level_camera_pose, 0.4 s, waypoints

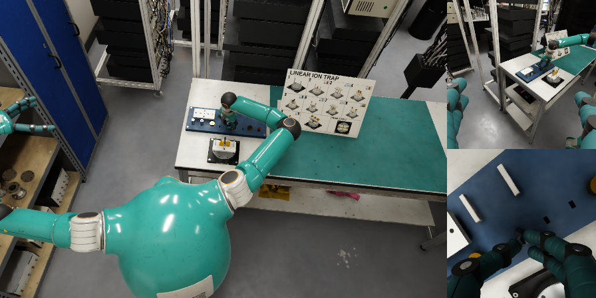R 82 1216 966, 2 97 22, 81 11 -57, 4, tips 0 -8 144, 12 10 145, -12 15 146. L -562 822 667, 71 34 61, 66 -2 -75, 126, tips 0 75 145, 12 -74 147, -12 -74 147. Base. Camera 1272, 4 83 56, 100 -5 0
R520804492502597522581511443004t500500500i500500500m500500500 L359705417571534561566498425126t500500500i500500500m500500500 B500500500

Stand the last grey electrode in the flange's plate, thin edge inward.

R520793488502597522581511443000t500505498i500492497
